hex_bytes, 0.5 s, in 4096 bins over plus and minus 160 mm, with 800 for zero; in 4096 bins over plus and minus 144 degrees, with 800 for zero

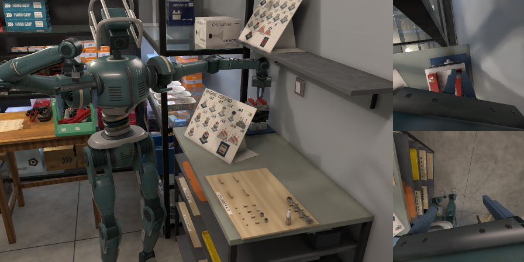R -411 424 1177, 0 100 0, -82 0 -58, 110. L 389 640 2039, 3 96 26, 99 0 -11, 12. Base. Camera 842, 0 40 92, 100 -1 0

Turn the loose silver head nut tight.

80080080080080080000080C7FB8057597FEA43EA2800800800
